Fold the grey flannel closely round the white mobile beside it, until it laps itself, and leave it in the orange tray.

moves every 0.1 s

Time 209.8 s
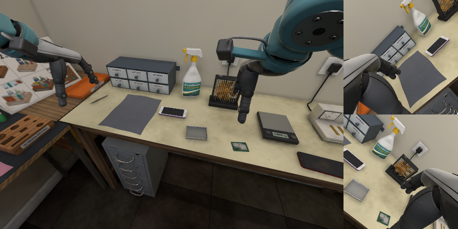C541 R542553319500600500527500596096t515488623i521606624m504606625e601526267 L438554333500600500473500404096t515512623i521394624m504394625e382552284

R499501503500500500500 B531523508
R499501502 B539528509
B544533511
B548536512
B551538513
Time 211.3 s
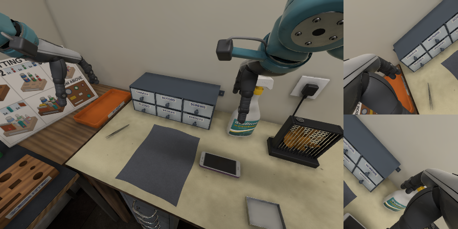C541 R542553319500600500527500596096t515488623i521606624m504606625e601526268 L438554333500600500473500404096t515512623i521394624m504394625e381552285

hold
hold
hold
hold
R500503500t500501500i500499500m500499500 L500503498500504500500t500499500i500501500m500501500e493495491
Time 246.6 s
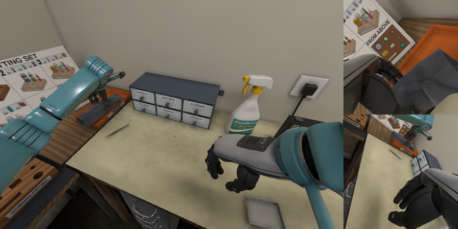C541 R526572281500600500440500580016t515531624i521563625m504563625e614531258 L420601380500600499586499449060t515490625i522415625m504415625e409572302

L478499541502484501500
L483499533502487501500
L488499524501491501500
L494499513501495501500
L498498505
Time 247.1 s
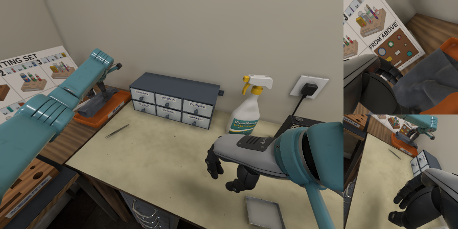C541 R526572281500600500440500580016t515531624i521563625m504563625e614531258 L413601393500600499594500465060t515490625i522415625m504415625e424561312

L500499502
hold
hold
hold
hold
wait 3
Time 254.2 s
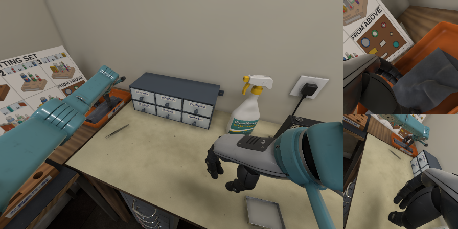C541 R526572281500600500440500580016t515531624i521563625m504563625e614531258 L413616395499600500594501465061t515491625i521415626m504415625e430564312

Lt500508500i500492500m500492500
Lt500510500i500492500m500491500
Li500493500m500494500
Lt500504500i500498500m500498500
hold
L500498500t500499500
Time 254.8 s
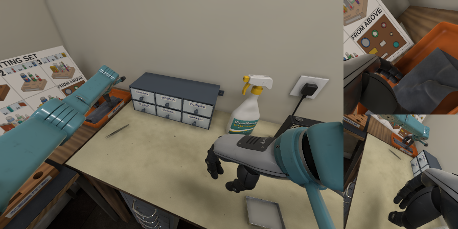C541 R526572281500600500440500580016t515531624i521563625m504563625e614531258 L413616395499600500594501465079t515500625i521407626m504407625e430565312

L500490500
L500482500
L500474500
L500470500
L500468500
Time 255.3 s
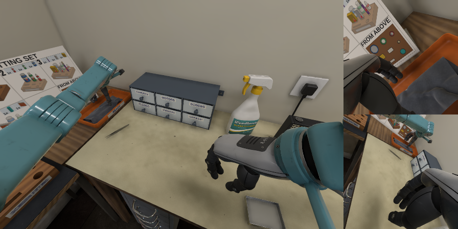C541 R526572281500600500440500580016t515531624i521563625m504563625e614531258 L413606395499600500594501465077t515499625i521407626m504407625e428562313

L500466500
L500462500e496480503
L501456500
L500452499
L501453499
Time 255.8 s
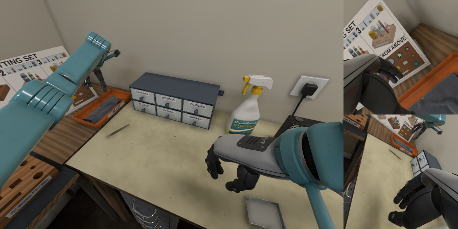C541 R526572281500600500440500580016t515531624i521563625m504563625e614531258 L413585395499600500594501465077t515499625i521407626m504407625e427552314

L500464500
L500477500
L500490500
hold
hold
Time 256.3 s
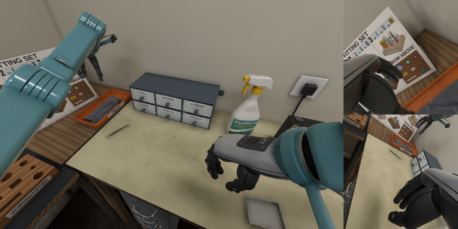C541 R526572281500600500440500580016t515531624i521563625m504563625e614531258 L413574395499600500594501465077t515499625i521407626m504407625e429545315

L500500500
hold
hold
hold
hold
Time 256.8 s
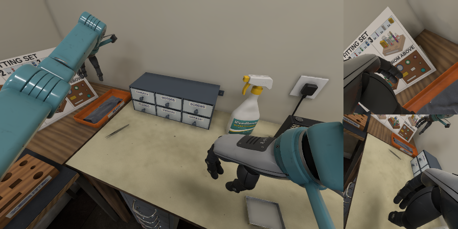C541 R526572281500600500440500580016t515531624i521563625m504563625e614531258 L413574395499600500594501465077t515499625i521407626m504407625e429545315

hold
hold
hold
hold
hold
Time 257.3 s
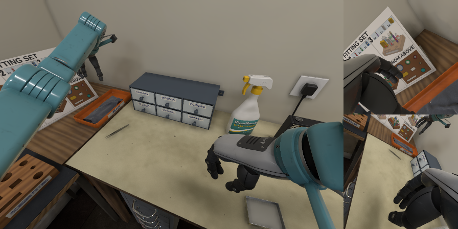C541 R526572281500600500440500580016t515531624i521563625m504563625e614531258 L413574395499600500594501465077t515499625i521407626m504407625e429545315

done
